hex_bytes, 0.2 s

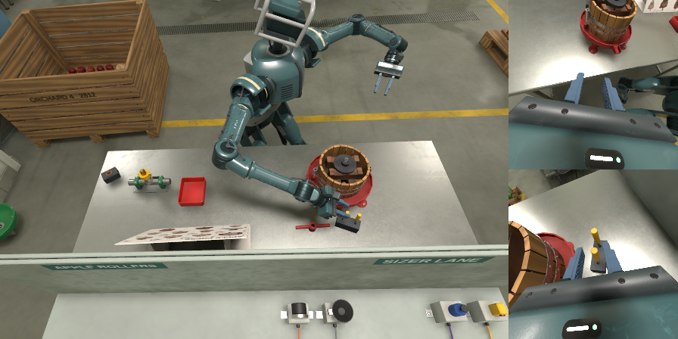R 301 982 449, 81 57 -10, -12 0 -99, 34. L 530 882 982, -33 62 -72, -91 0 42, 34. Base. Camera 1116, -4 84 55, 100 5 0

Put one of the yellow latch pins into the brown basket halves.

7E480785C800800800B02800800800800800800B02800800800
